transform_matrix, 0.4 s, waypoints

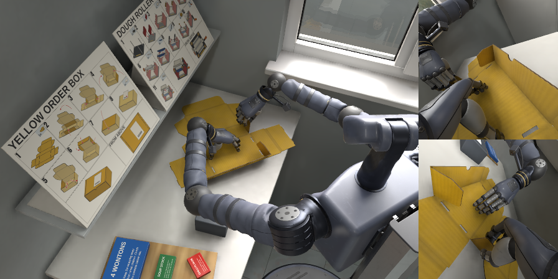R 658 -65 50, 25 -2 -97, -5 100 -3, 14, tips 15 32 125, 21 60 126, 4 63 125, -12 58 122, -28 61 109. L 588 92 15, 2 -3 -100, 15 99 -3, 96, tips 15 11 122, 21 -106 124, 4 -106 125, -13 -107 122, -28 -104 102. Base. Camera -261 660 1286, 56 -33 -76, -51 -86 0
right matrix: -0.968 -0.048 0.248 0.658 -0.055 0.998 -0.021 -0.065 -0.247 -0.034 -0.968 0.050; gripper: 0.014; thumb: 0.015 0.032 0.125; index: 0.021 0.060 0.126; middle: 0.004 0.063 0.125; ring: -0.012 0.058 0.122; little: -0.028 0.061 0.109
left matrix: -0.989 0.146 0.024 0.588 0.145 0.989 -0.031 0.092 -0.028 -0.028 -0.999 0.015; gripper: 0.096; thumb: 0.015 0.011 0.122; index: 0.021 -0.106 0.124; middle: 0.004 -0.106 0.125; ring: -0.013 -0.107 0.122; little: -0.028 -0.104 0.102
base: 0.000 0.000 0.000

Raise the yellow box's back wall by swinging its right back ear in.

right matrix: -0.969 -0.048 0.243 0.662 -0.055 0.998 -0.021 -0.065 -0.242 -0.033 -0.970 0.047; gripper: 0.000; thumb: 0.015 0.040 0.125; index: 0.021 0.051 0.126; middle: 0.004 0.056 0.125; ring: -0.013 0.052 0.122; little: -0.028 0.053 0.109
left matrix: -0.991 0.136 0.001 0.586 0.136 0.990 0.024 0.095 0.002 0.024 -1.000 -0.012; thumb: 0.022 0.008 0.123; index: 0.022 -0.106 0.124; middle: 0.001 -0.107 0.127
